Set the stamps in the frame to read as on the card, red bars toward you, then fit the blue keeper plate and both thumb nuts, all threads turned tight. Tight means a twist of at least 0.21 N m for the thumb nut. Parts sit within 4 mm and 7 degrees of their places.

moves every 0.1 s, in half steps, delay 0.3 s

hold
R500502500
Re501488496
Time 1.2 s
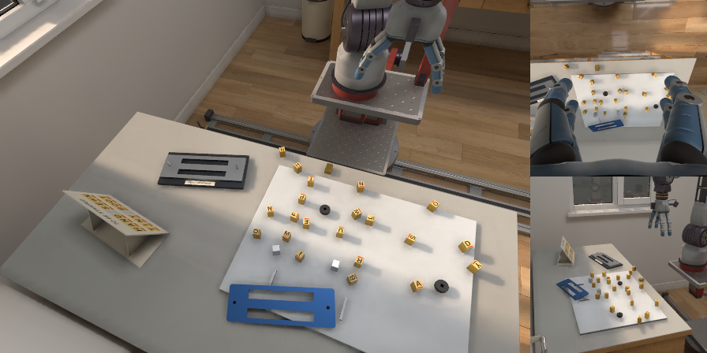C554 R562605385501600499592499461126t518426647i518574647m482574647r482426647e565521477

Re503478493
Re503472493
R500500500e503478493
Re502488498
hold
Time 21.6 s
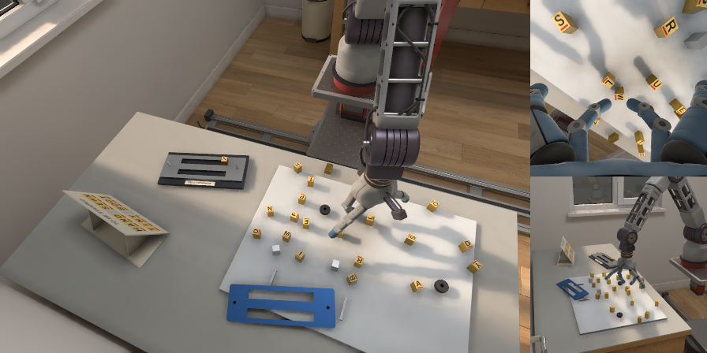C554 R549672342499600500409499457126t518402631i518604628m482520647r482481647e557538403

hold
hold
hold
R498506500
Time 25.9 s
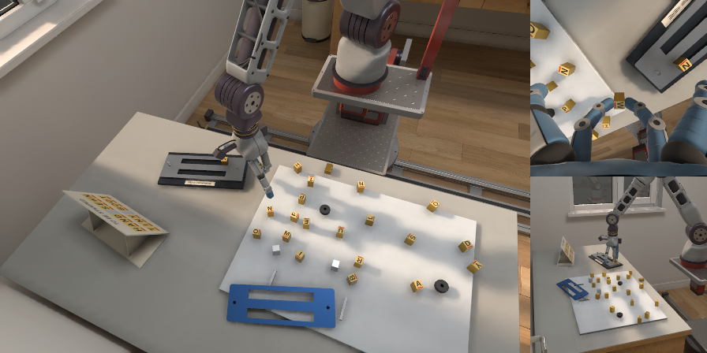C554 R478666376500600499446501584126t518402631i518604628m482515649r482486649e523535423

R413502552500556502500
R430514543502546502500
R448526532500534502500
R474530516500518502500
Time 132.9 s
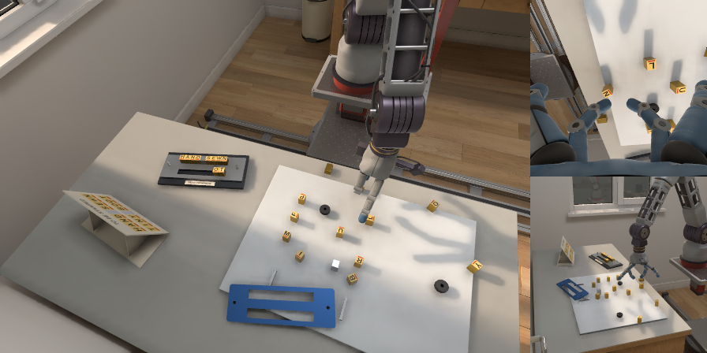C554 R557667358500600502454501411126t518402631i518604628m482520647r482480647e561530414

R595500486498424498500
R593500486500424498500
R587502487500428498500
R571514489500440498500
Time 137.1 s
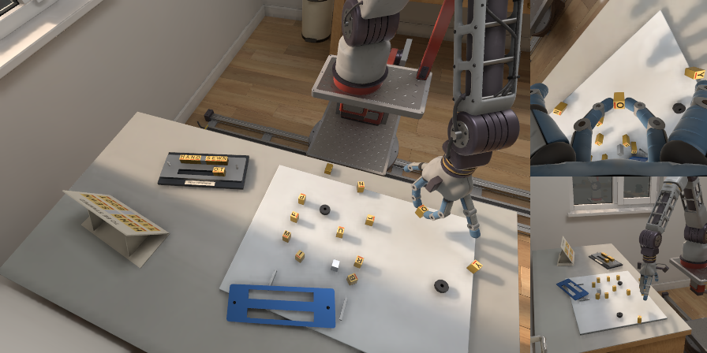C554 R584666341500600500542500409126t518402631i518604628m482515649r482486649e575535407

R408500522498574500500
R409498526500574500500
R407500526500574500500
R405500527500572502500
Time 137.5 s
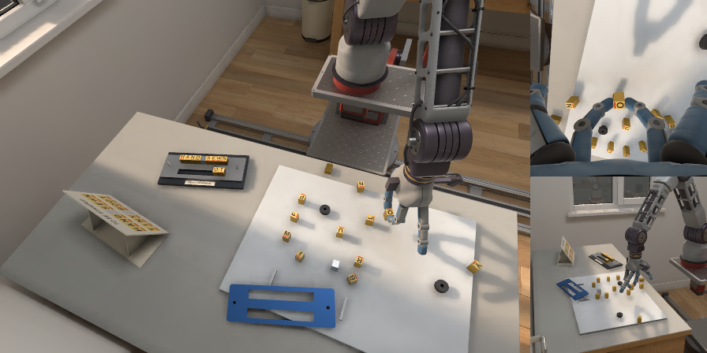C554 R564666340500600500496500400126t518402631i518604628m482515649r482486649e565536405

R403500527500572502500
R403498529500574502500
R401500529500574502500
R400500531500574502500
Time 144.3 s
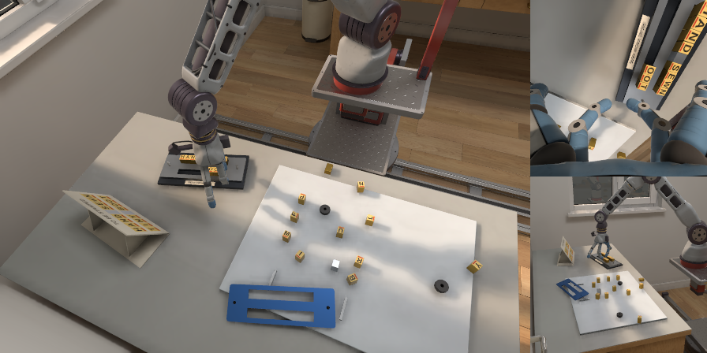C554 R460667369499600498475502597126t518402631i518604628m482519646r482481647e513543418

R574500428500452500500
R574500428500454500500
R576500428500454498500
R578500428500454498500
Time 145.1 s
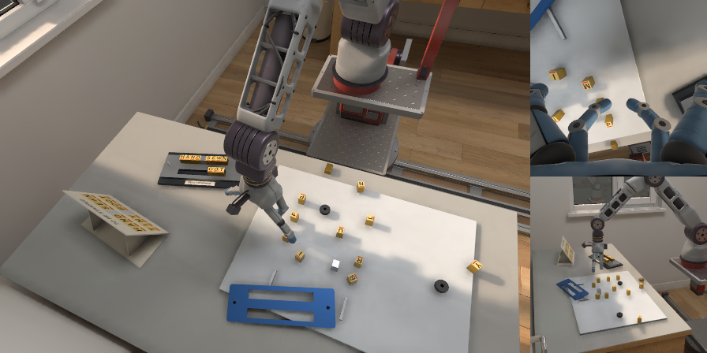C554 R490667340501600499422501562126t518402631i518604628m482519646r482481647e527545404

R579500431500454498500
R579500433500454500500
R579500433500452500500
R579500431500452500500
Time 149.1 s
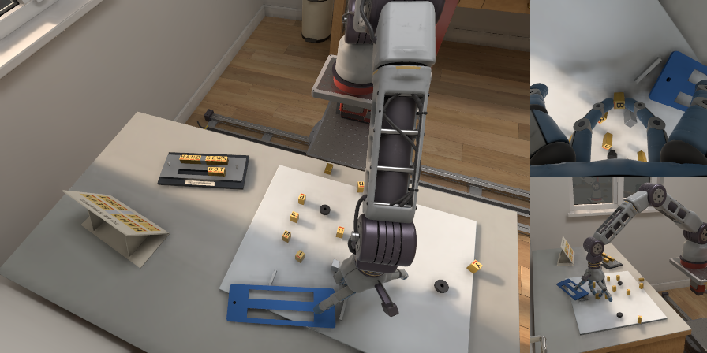C554 R539677301500600500406500467126t518402631i518604628m482515649r482486649e551564379

R427482555500540500500
R417498565500546500500
R417498567500548500500
R417498567500548500500
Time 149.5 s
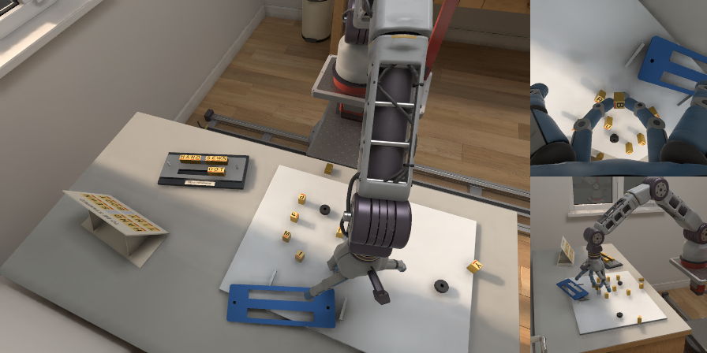C554 R533667305500600500403500478126t518402631i518604628m482515649r482486649e548557385

R417498567500546500500
R417500567500546500500
R417500567502546500500
R417498569500546500500
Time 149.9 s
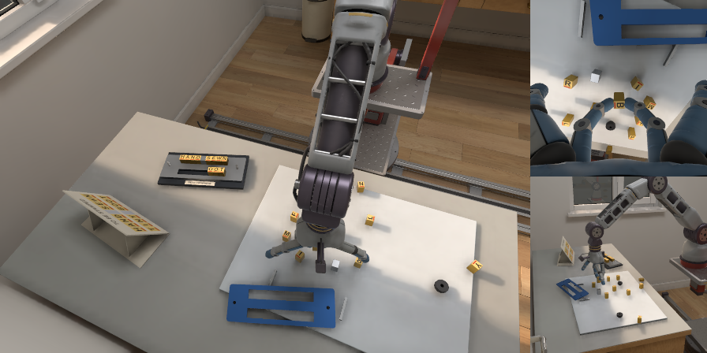C554 R513666320500600499401500516126t518402631i518604628m482515649r482486649e537549394

R417500569500548502500
R418498571500548502500
R418500571502546500500
R420500571500546500500
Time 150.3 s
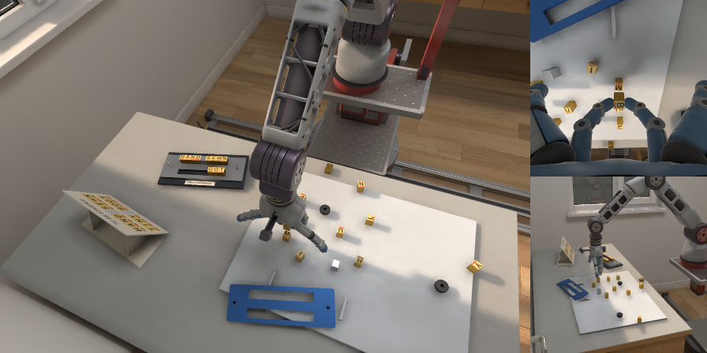C554 R496667334501600499412501548126t518402631i518604628m482515649r482486649e529546402

R420500571500546502500
R420498573500546502500
R420500573500548502500
R420500573500548500500
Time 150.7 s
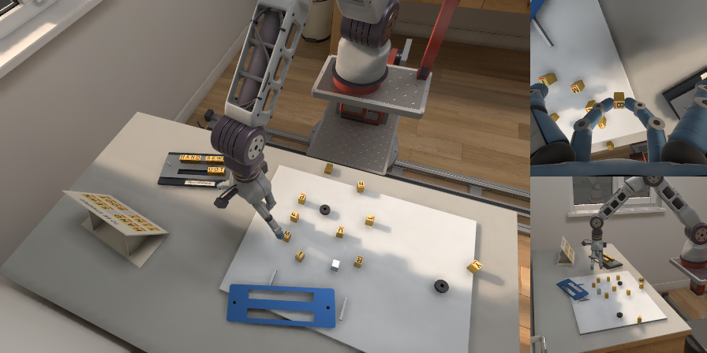C554 R478667349500600499434501575126t518402631i518604628m482515649r482486649e520545410

R422500572502546500500
R422500572502546502500
R424500570500546502500
R424500572500546502500
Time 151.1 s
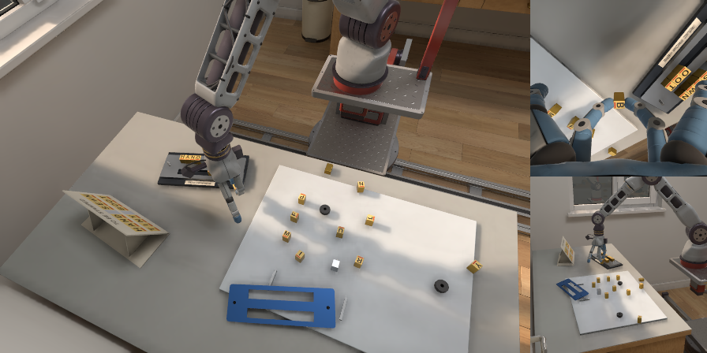C554 R463667362500600499459501591126t518402631i518604628m482515649r482486649e514544415

R430502569500544500500
R444512555500536500500
R459526539500526500500
R479530519
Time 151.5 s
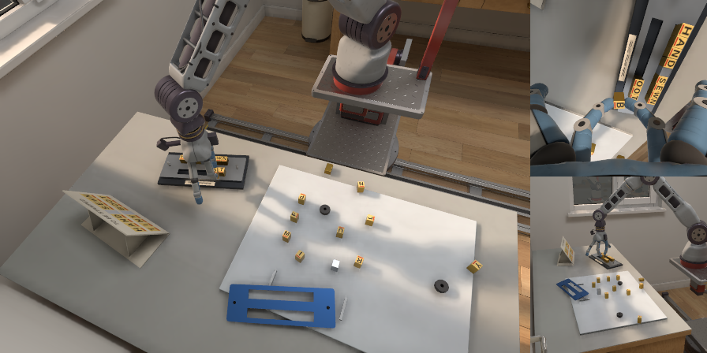C554 R447667377499600499492501600126t518402631i518604628m482515649r482486649e506546423

R493524507502504502500
R500514500
hold
hold
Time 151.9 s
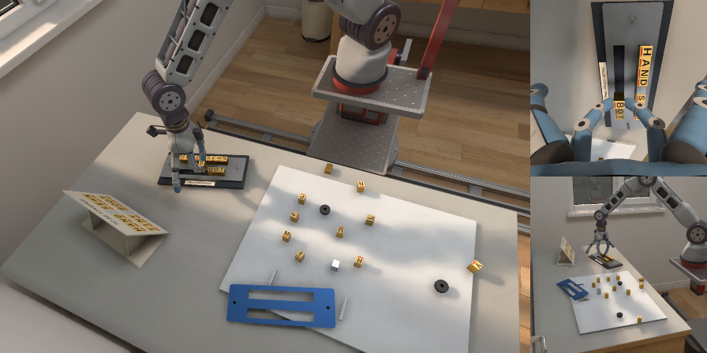C554 R437671386500600499511501599126t518402631i518604628m482515649r482486649e499549426

hold
hold
R500502500498500498500
R500506500
R500508500
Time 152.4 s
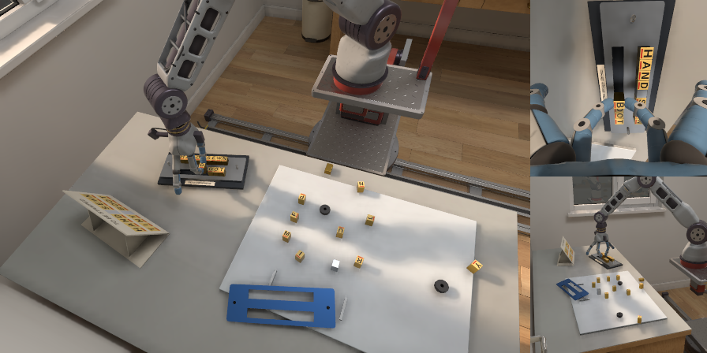C554 R437673386499600500512500599126t518402631i518604628m482515649r482486649e499550425

R502506500500500498500
R502506500
R502510500
R502510500
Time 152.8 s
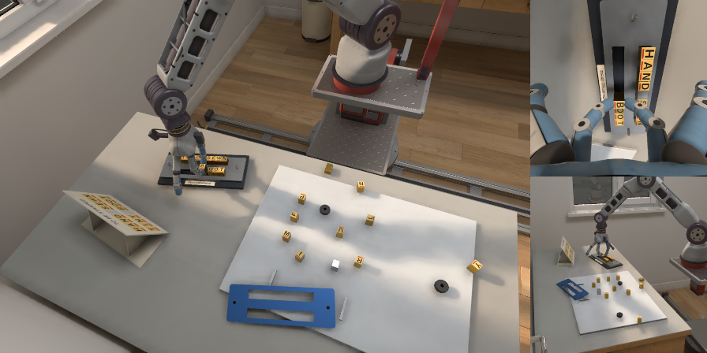C554 R437674386500600499512501599126t518402631i518604628m482515649r482486649e498550425

R502510500
R504508499
R506506499
hold
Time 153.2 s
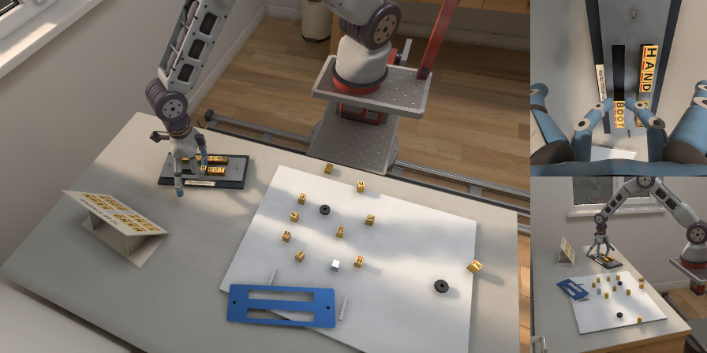C554 R438676386500600499512501599126t518402631i518604628m482515649r482486649e498551425

R502500500
hold
hold
hold
Rm500503500r500494500
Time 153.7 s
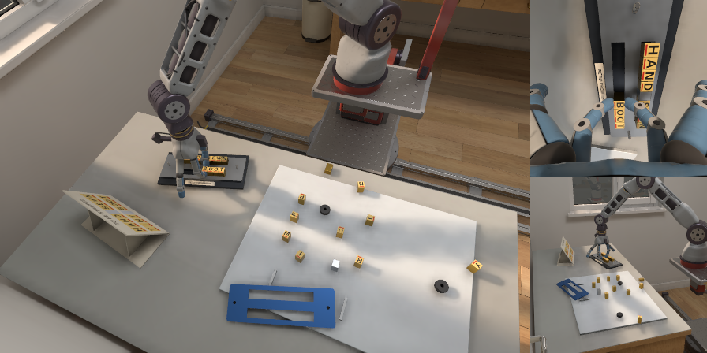C554 R439677386500600499512501599126t518402631i518604628m482515649r482486649e498551425

Rm500505500r500491500
Rm500506500r500491500
Rm500503500r500495500
Rm500500499r500501499
Rr500504499
Rm500499499
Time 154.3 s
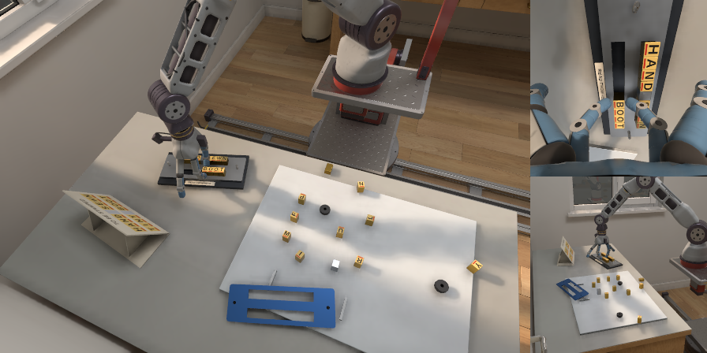C554 R439677386500600499512501599126t518402631i518604628m482519649r482478649e498551425

Rm500500499r500502499
hold
Rm500501499r500500499
hold
hold
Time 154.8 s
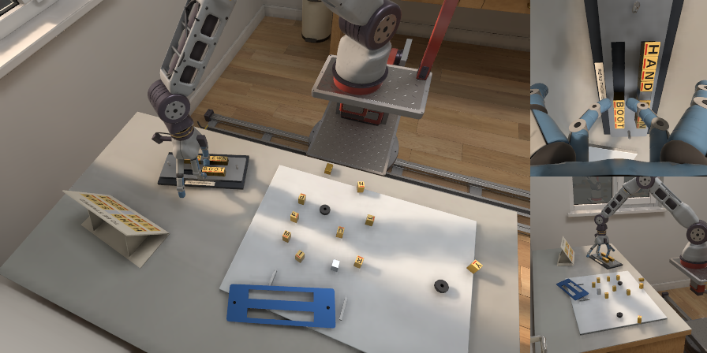C554 R439677386500600499512501599126t518402631i518604628m482519647r482481647e498551425

R500486500
R502470498500498500500
R514454484500486500500
R531452467500470500500
R553466448500450500500
R569488433500436500500
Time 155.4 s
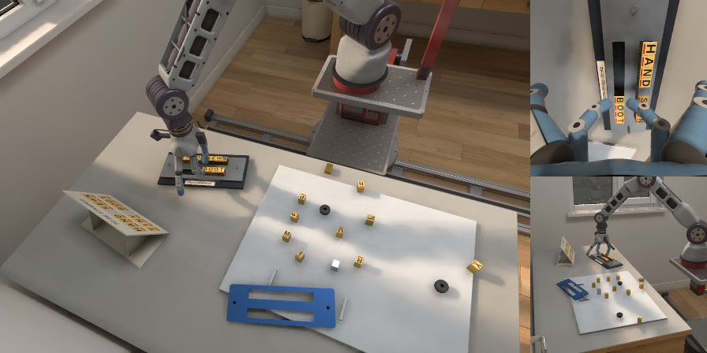C554 R440671385500600499508501600126t518402631i518604628m482519647r482481647e500549425

R575500424500430500500
R578500426500428498500
R580500427502428498500
R580498427500428500500
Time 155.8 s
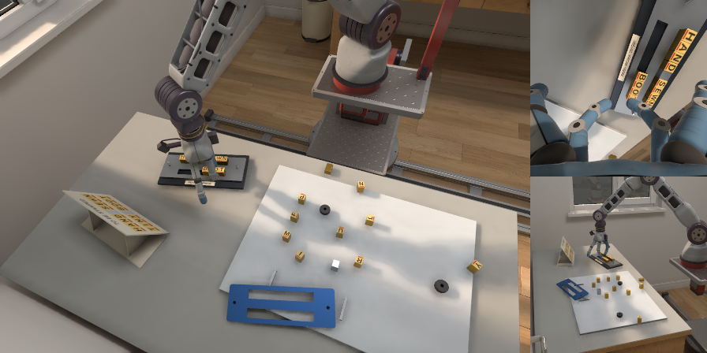C554 R451667374500600499472501596126t518402631i518604628m482519647r482481647e507546422

R582500427500428500500
R582500429500428498500
R582500429500428498500
R583500431498430498500
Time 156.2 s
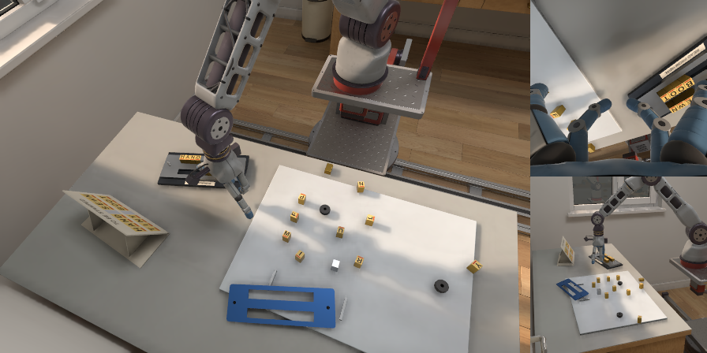C554 R468667358500600500428500569126t518402631i518604628m482519647r482481647e515545414

R585500433500430498500
R585500435500428500500
R585500435500428500500
R583500437498428498500
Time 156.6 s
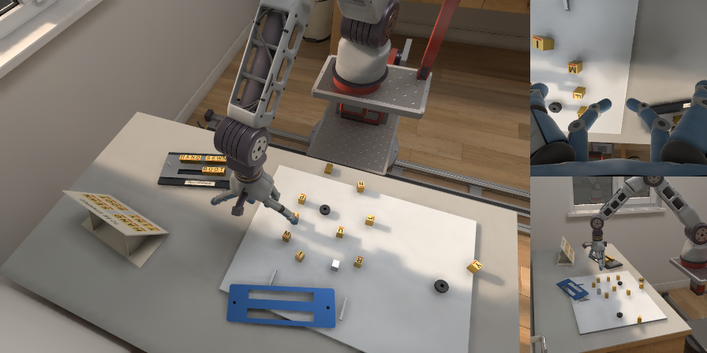C554 R488667342501600501402500517126t518402631i518604628m482519647r482481647e526545405

R584502439500428498500
R584500439500428498500
R584500439500428500500
R582500443498430500500
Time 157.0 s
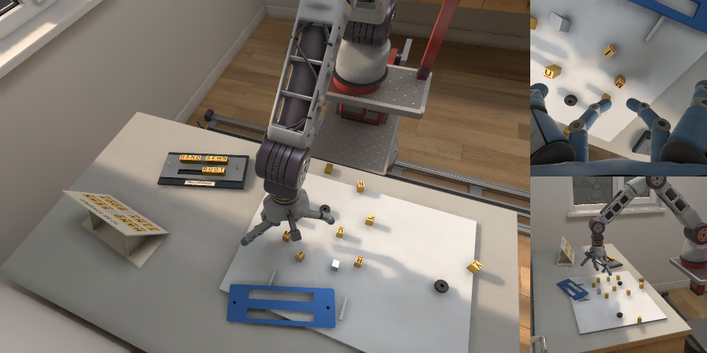C554 R506667329500600501406500465126t518402631i518604628m482519647r482481647e535547398

R581502445500430498500
R575502448500434498500
R560514458500446498500
R542526471500462498500
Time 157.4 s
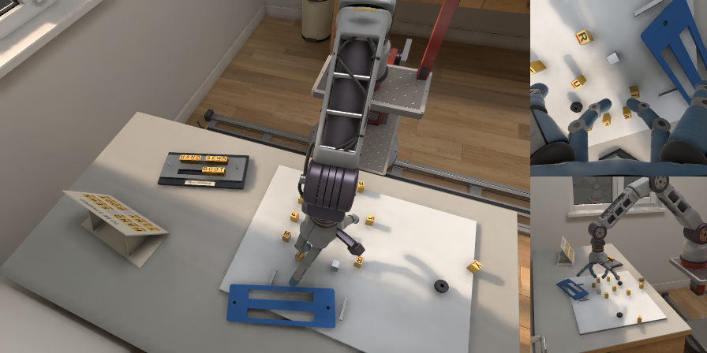C554 R524667317500600500436500423126t518402631i518604628m482519647r482481647e544550391

R520530485500480500500
R507526495
R500514500
hold
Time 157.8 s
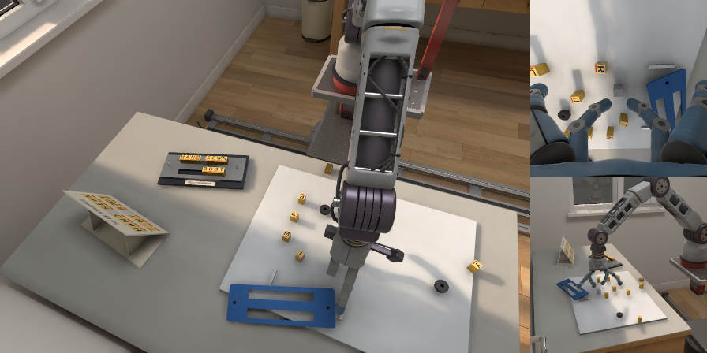C554 R533671311500600501461501408126t518402631i518604628m482519647r482481647e548554387

hold
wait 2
R498506502
R499512504500498500500
R499518504
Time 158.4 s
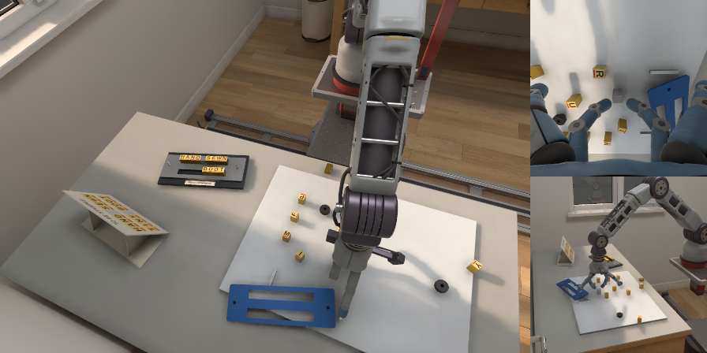C554 R533673311500600500462500408126t518402631i518604628m482519647r482481647e548556386

R501520504
R500518502
R500514500
hold
